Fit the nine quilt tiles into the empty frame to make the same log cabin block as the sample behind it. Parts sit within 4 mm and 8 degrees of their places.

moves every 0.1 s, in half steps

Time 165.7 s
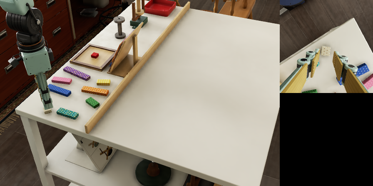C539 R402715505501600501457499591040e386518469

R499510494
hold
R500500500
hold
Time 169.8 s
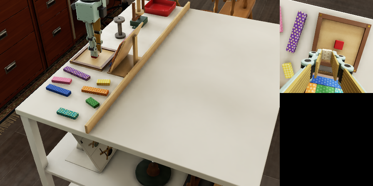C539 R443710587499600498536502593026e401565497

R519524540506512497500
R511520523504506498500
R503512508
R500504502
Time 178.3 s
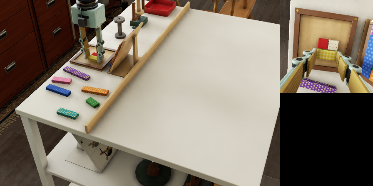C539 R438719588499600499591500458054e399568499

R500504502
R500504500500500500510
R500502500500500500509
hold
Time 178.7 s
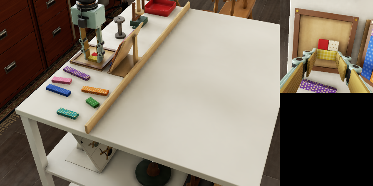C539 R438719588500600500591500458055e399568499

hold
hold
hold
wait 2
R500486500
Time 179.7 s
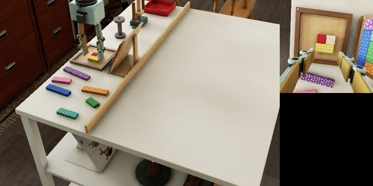C539 R439711583500600500590500455068e399560495

R508480412498512500500
R510492400498512500500
R510496398498514500500
R510498396498514502500
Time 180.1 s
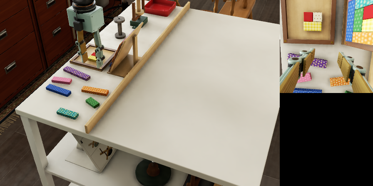C539 R440709562501600502585500447068e400545485

R510498398496514502500
R510500398494512501500
R510500398496512500500
R510502398496512500500
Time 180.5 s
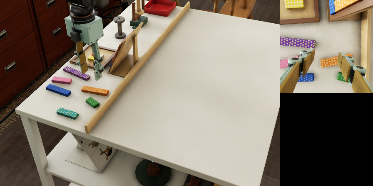C539 R442709541501600502580501440068e403535476

R512504398496514500500
R508506398496514500500
R508510400496512502500
R508520416496510502500
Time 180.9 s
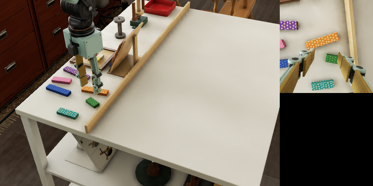C539 R443711520500600502574501432068e407527466

R507528439496510500500
R504528463
R502520482496504500500
R501510494
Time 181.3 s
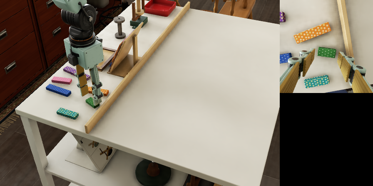C539 R444716513500600501571501429068e411528465

hold
hold
hold
hold
hold
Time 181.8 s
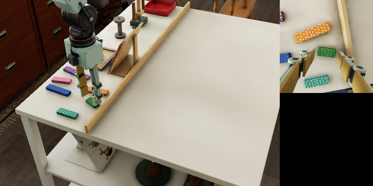C539 R444716513500600500571500429068e411528465

R500516502
R500528502
R502530500
R500518498500500500483
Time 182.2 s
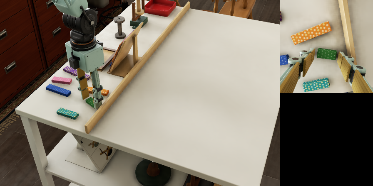C539 R444720513500600500571500429068e412531467

R500508500
hold
R500500500
hold
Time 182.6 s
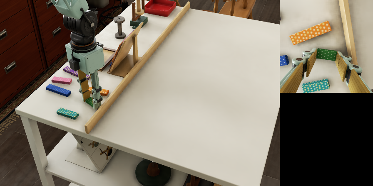C539 R444721513500600500571500429055e413532468

hold
R500500500500500500494
hold
hold
R500484500
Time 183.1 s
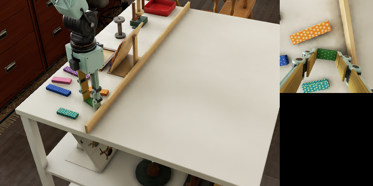C539 R444721513500600500571500429054e413532468

R500466502500502500500
R497448512500510500500
R494446531498518500500
R489458560498528500500
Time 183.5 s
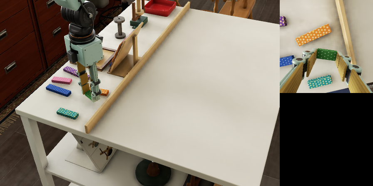C539 R443712516500600501566500425054e409527465

R484476584498536500500
R479494599500540500500
R480496601502540500500
R480496601504538500500
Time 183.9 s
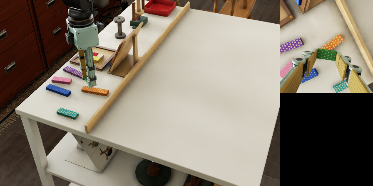C539 R440708535500600498542498409054e403531473

R480500601504538500500
R480502601504540500500
R479502599504540500500
R479502599504538500500
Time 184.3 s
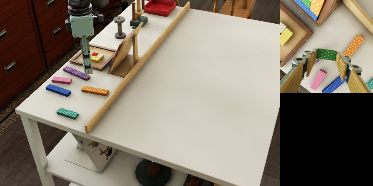C539 R436708556500600498515498401054e399540482

R480504601504538500500
R480504601504540500500
R482504601506540499500
R482506601506538499500
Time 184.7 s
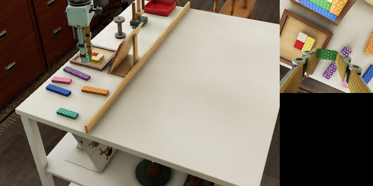C539 R433708577500600498486498401054e396552492

R481510597504538500500
R484518582504534500500
R488524566506526497500
R493522541506518499500
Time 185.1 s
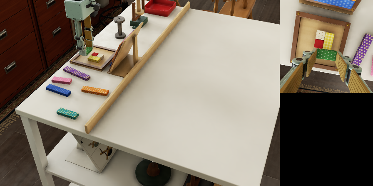C539 R430711594500600498463498407054e393567501

R496518521504510500500
R499510508504504500500
hold
hold
